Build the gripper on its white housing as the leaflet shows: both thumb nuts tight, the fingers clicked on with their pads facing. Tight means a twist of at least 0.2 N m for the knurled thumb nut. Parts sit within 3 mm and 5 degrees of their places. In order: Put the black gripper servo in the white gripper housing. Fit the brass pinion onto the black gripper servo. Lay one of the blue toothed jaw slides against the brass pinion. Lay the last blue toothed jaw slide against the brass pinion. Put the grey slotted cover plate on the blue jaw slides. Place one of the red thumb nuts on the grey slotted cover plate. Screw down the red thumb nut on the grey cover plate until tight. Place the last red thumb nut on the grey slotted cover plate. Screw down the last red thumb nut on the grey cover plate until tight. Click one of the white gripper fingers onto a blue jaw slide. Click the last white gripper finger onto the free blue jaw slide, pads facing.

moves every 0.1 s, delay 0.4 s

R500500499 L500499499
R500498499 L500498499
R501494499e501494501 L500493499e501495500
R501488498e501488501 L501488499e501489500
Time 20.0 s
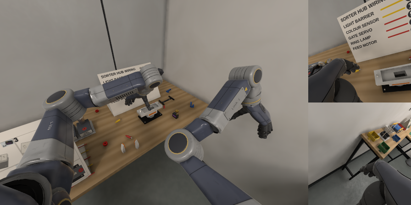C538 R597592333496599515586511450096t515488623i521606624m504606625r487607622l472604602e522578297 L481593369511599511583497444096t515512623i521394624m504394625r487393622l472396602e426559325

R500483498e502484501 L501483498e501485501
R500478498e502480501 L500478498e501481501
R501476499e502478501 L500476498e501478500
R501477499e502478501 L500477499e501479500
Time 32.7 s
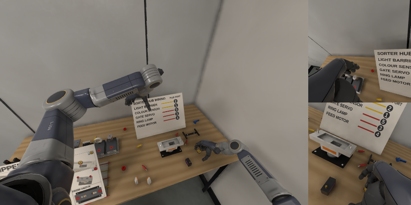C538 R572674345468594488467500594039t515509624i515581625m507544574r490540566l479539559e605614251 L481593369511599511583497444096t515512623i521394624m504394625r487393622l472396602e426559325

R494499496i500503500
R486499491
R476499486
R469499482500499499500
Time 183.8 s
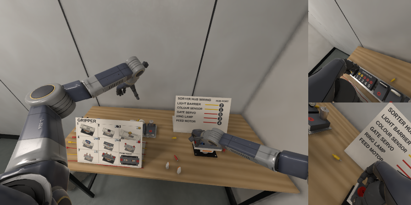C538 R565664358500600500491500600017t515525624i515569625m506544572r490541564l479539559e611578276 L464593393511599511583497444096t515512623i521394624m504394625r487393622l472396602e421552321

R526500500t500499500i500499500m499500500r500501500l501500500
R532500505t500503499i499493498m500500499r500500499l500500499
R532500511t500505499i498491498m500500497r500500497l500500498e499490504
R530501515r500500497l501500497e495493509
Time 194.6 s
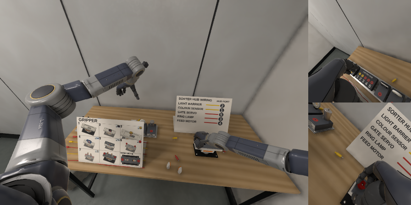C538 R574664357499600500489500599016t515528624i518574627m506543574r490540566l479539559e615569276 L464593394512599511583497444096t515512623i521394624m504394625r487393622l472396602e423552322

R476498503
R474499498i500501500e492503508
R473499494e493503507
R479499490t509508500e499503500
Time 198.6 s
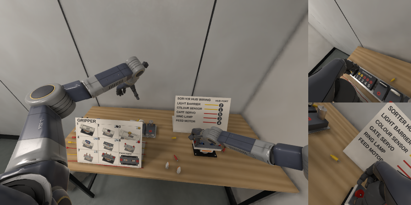C538 R564665361500600499491500600013t514527624i515565625m506544574r490540566l479539559e608573281 L463593393511599511583497444096t515512623i521394624m504394625r487393622l472396602e420553322

R521500494
R525500500e503490498
R532501505i499499500e500487502
R533501512i497498499
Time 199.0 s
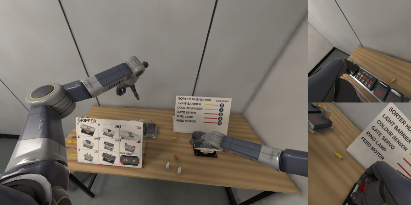C538 R567665355499600500491500600011t516529624i515566626m506544574r490540566l479539559e612573275 L464593393511599511583497444096t515512623i521394624m504394625r487393622l472396602e421552322

R531501517i495497499
R514501514i497489498
R497498513i500498500
R493498508
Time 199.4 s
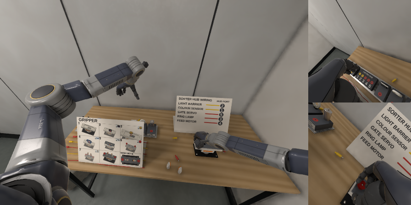C538 R575664357499600500489500599016t515528624i517574627m506544574r490540566l479539559e615569276 L464594394512599511583497444096t515512623i521394624m504394625r487393622l472396602e423553322

hold
hold
hold
hold
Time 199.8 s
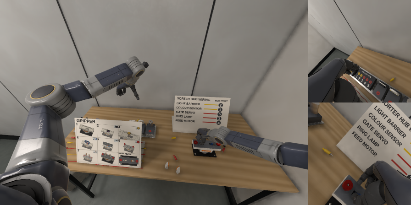C538 R575665363499600499491501600011t515528624i515565626m506543574r490540566l479539559e608569280 L463593393511599511583497444096t515512623i521394624m504394625r487393622l472396602e419553322

hold
R501500499
R501500498
hold
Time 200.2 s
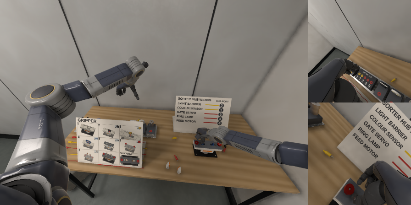C538 R575665363500600499491501600011t515528624i515565626m506543574r490540566l479539559e609569280 L464594393511599511583497444096t515512623i521394624m504394625r487393622l472396602e421553322

hold
R500499499
hold
R494499499
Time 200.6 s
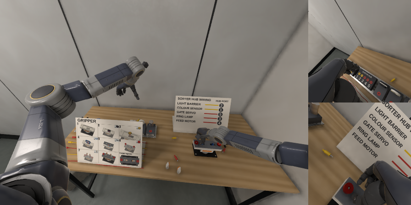C538 R576665363500600499491501600011t515528624i515565626m506543574r490540566l479539559e609569279 L464594393511599511583497444096t515512623i521394624m504394625r487393622l472396602e420553322

R484499500
R477499498t500495501i500506500e491502510
R474499495t503495501
R474499490t509495501
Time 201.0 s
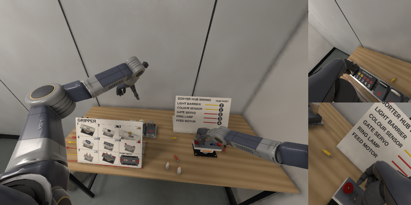C538 R575665363500600499491501600011t515528624i515565626m506543574r490540566l479539559e609570280 L464594393511599511583497444096t515512623i521394624m504394625r487393622l472396602e420553322

R482499486t512502500
R495500487500497500500t504502500
R503500493500491500500t500502500
R508500498500487500500t498501500
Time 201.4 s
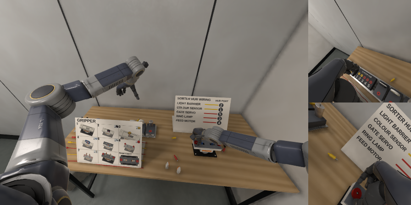C538 R565665361500600499491500600022t513520625i515570626m506544574r490540566l479539559e607570282 L463593393511599511583497444096t515512623i521394624m504394625r487393622l472396602e420552322

R508500500500486500500e497487504
R506499500500486500500e502503498
R506498501500485500500e510522486
R506498501500484500500e511537481
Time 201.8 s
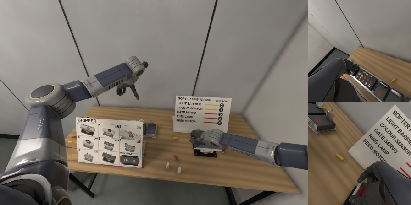C538 R566665358500600499479501598020t516523625i515571626m506544574r490540566l479539559e608568281 L464593393511599511583497444096t515512623i521394624m504394625r487393622l472396602e421552322

R506499501500484500500e506540482
R506500500501485500500e501535487
R503499500501491500500e499520494
R500499499
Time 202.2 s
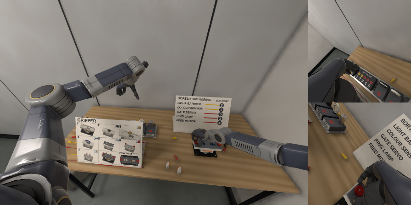C538 R569665359500600499458501591020t516522625i515571626m506544574r490540566l479539559e612574276 L464593393511599511583497444096t515512623i521394624m504394625r487393622l472396602e421552321

hold
hold
hold
hold
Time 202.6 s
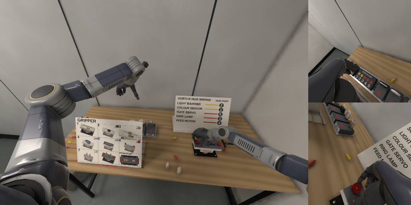C538 R570664360500600500446500584020t516522625i515571626m506544574r490540566l479539559e612583272 L463593393511599511583497444096t515512623i521394624m504394625r487393622l472396602e420552322

R499499499
R498499499
hold
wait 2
Rt499499500i500502500m500500501
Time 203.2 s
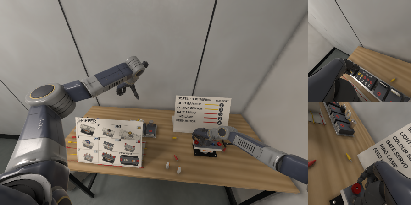C538 R570664360500600500446500584020t516522625i515571626m506544574r490540566l479539559e612583272 L464593393511599511583497444096t515512623i521394624m504394625r487393622l472396602e420552322

Rt499491501i501511501m499501513
Rt499479501i503523501m498512534
Rt500470499i507529499m498542547
Rt501474497i507523498m499555536
Rm502549517
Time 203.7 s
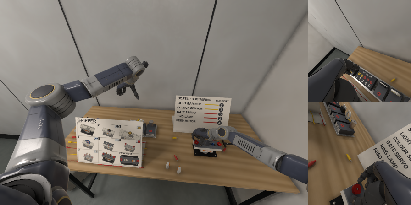C538 R570664360500600500446500584023t515521625i515574626m506543577r490540566l479539559e612583272 L464593393511599511583497444096t515512623i521394624m504394625r487393622l472396602e420552322

Ri502505499m502527502
Rm502512500
hold
hold
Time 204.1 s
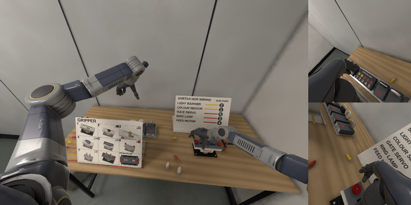C538 R570664360500600500446500584095t515490624i523604625m505595626r490540566l479539559e612583272 L464593393511599511583497444096t515512623i521394624m504394625r487393622l472396602e420552322

Rt499510501i500492501m500495500
hold
Rt500509501i500493501
Rt500507500i501495500m500495500
Rt500507500i500495500m500495500
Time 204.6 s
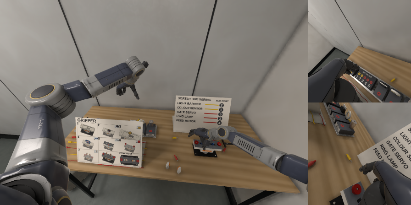C538 R570664360500600500446500584096t516488623i523606624m506607626r490540566l479539559e612583272 L464593393511599511583497444096t515512623i521394624m504394625r487393622l472396602e420552322

Rt500506500i500495500m500495500
Rt500507500i500495500m500495500
Rt500507500i500495500m500495500
Rt500506500i500495500m500495500
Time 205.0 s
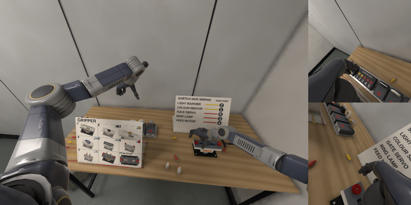C538 R570664360500600500446500584082t515501624i524595625m506600625r490540566l479539559e612583272 L464593393511599511583497444096t515512623i521394624m504394625r487393622l472396602e420552322

Rt500505500i500495500m500495500
Rt500505500i500495500m500495500
Ri500495500m500495500
Rt500504500i500495500m500495500
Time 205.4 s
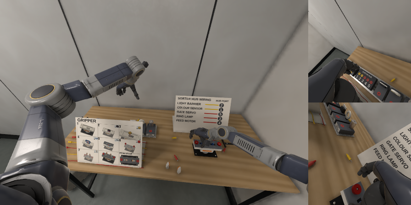C538 R570664360500600500446500584067t515509624i524589625m506593625r490540566l479539559e612583272 L464593393511599511583497444096t515512623i521394624m504394625r487393622l472396602e420552322

Rt500503500i500495500m500495500
Rt500503500i500495500m500495500
Rt500503500i500495500m500495500
Rt500503500i500495500m500495500
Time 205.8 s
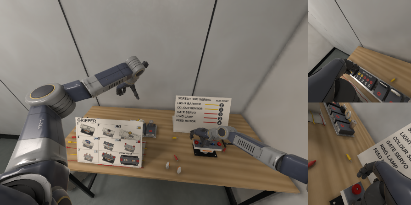C538 R570664360500600500446500584056t515514624i523583625m506587625r490540566l479539559e612583272 L464593393511599511583497444096t515512623i521394624m504394625r487393622l472396602e420552322

Rt500503500i500495500m500495500
Rt500503500i500495500m500495500
Rt500503500i500495500m500495500
Rt500503500i500495500m500495500
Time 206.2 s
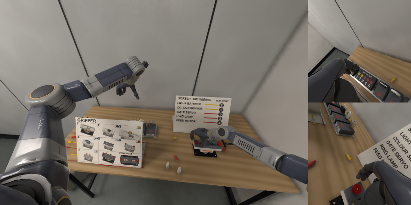C538 R570664360500600500446500584047t515517624i523577625m506581625r490540566l479539559e612583272 L464593393511599511583497444096t515512623i521394624m504394625r487393622l472396602e420552322

Rt500503500i500495500m500495500
Rt500503500i500495500m500495500
Rt500503500i500495500m500495500
Rt500504500i500495500m500495500
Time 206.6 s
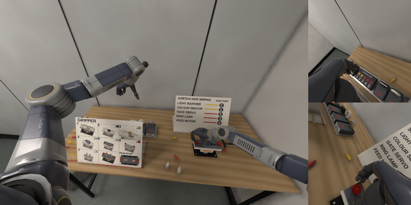C538 R570664360500600500446500584037t515521624i523571625m506575625r490540566l479539559e612583272 L464593393511599511583497444096t515512623i521394624m504394625r487393622l472396602e420552322

Rt500504500i500495500m500495500
Rt500504500i500495500m500495500
R500499499t500504500i500499500m500495500
Rt500499500m500495500
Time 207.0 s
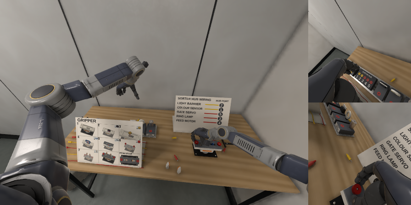C538 R570664360500600500446500584027t515524624i523564625m506569625r490540566l479539559e612583272 L464593393511599511583497444096t515512623i521394624m504394625r487393622l472396602e420552322

Rm500495500
Rt500504499i500496499m500498499
Rt502520495i499489497m500492496r500500498l500500499
R500499498t503530490i498484494m499487493r500500497l501500497
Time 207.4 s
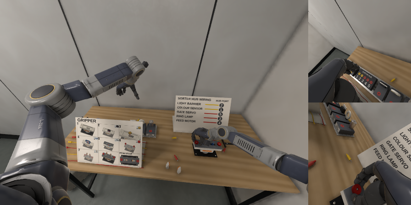C538 R570664360500600500446500584021t515527625i524562626m506563626r490540566l479539559e612583272 L464593393511599511583497444096t515512623i521394624m504394625r487393622l472396602e420552322

hold
Ri496484494m499487494r500500497
Rt504527490r500500497l500500498
Rl500500498
Rt505529489i497483494r500500497l500500498
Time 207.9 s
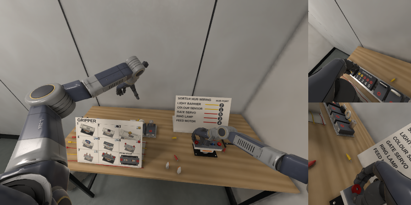C538 R570664360500600500446500584016t514529624i525560626m506560625r490540564l479539557e612583272 L464593393511599511583497444096t515512623i521394624m504394625r487393622l472396602e420552321

R500498499l500501498
Rt505530488i497482493m501487494r500501497l500501498
R499498499500500500500t505532486i496481492m500486493l500501498
R499498499r500501498l500501498
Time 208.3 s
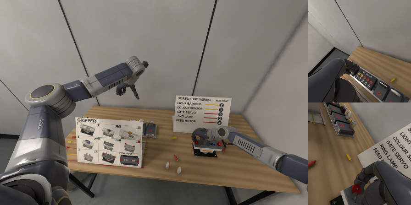C538 R570664360500600500446500584016t514529624i524561626m505559625r490540560l479540555e612583272 L464593393511599511583497444096t515512623i521394624m504394625r487393622l472396602e420552321

Rr500501498
R499498499500500500500t506533486i495480492m501485493l500501499
Rt506536483i495478490m501483491r500501499
Rr499502499
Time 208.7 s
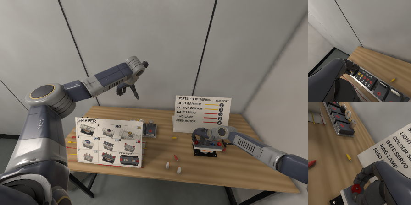C538 R570664360500600500446500584015t514530624i525560626m505559625r490541558l478541552e612583272 L464593393511599511583497444096t515512623i521394624m504394625r487393622l472396602e420552321

Rt506537483
R498497498
hold
R498498498
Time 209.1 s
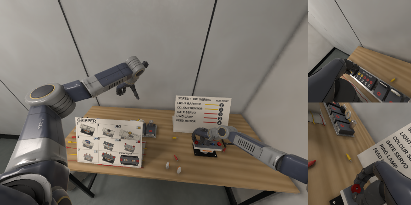C538 R570664360500600499446500584015t515530624i526560626m508560625r490542556l478542551e612583272 L464593393511599511583497444096t515512623i521394624m504394625r487393622l472396602e420552321

R498499498
R498500498
Rt506537482m497483491
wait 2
Rt507537482i493478490m501485493
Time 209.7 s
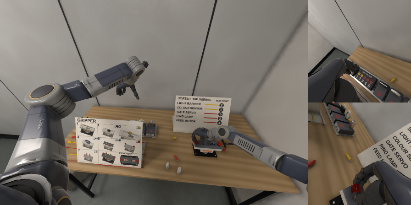C538 R570664360500600500446500584015t515530624i527559625m508560625r490543556l478542551e612583272 L463593393511599511583497444096t515512623i521394624m504394625r487393622l472396602e420552321

hold
hold
R499500499
R499500499500502500500
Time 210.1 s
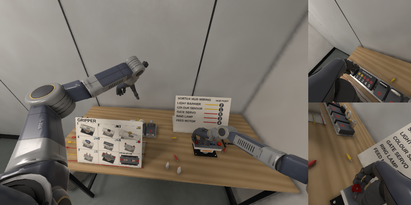C538 R570664360500600499446500584013t514531624i526560625m504558624r490543556l478542551e612583272 L464593393511599511583497444096t515512623i521394624m504394625r487393622l472396602e420552322

R499500499500507500500
R499500499499512500500
R499500499499515500500
R499500498500516500500e495476514
